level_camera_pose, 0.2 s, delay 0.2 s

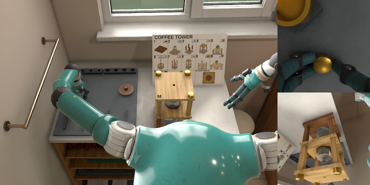R 354 839 764, -51 84 19, -35 0 -94, 126, tips 0 -75 146, 12 74 147, -12 74 147. L -366 1142 996, 1 100 0, 72 -1 70, 23, tips 0 21 146, 12 -20 147, -12 -20 147. Base. Camera 1971, -3 74 68, 100 4 0
R589710441449584519465500406126t500500500i500500500m500500500 L409786499501600500572499570023t500500500i500500500m500500500 B500500500

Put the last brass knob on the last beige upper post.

L409786499501600500572499570007t500493499i500506499m500505500
